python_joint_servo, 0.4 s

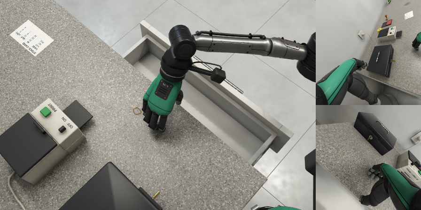R joints 49 65 -25 83 92 -85 -50, 512 -413 929, -7 -9 -99, 57 82 -12, 65, tips 15 8 125, 21 90 125, 4 86 125, -12 87 122, -28 89 109. L joints 131 13 -83 98 87 -96 85, 423 -78 1176, 0 0 -100, -100 0 0, 96, tips 15 12 123, 21 -106 124, 4 -106 125, -13 -107 122, -28 -104 102. Torso joints 230. Camera 496 -63 1721, 5 -43 -90, -100 1 -6
right.servo_j([0.847, 1.141, -0.438, 1.442, 1.610, -1.486, -0.865])
right.gripper.move(0.065)
right.move_thumb(0.015, 0.008, 0.125)
right.move_index(0.021, 0.090, 0.125)
right.move_middle(0.004, 0.086, 0.125)
right.move_ring(-0.012, 0.087, 0.122)
right.move_little(-0.028, 0.089, 0.109)
left.servo_j([2.289, 0.228, -1.455, 1.717, 1.519, -1.679, 1.482])
left.gripper.move(0.096)
left.move_thumb(0.015, 0.012, 0.123)
left.move_index(0.021, -0.106, 0.124)
left.move_middle(0.004, -0.106, 0.125)
left.move_ring(-0.013, -0.107, 0.122)
left.move_little(-0.028, -0.104, 0.102)
torso.move(0.230)

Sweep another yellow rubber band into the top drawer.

right.servo_j([0.744, 1.244, -0.383, 1.440, 1.692, -1.472, -0.944])
right.gripper.move(0.062)
right.move_thumb(0.015, 0.008, 0.124)
right.move_index(0.021, 0.083, 0.125)
right.move_middle(0.004, 0.085, 0.125)
right.move_ring(-0.012, 0.086, 0.122)
left.servo_j([2.289, 0.225, -1.455, 1.713, 1.519, -1.679, 1.481])
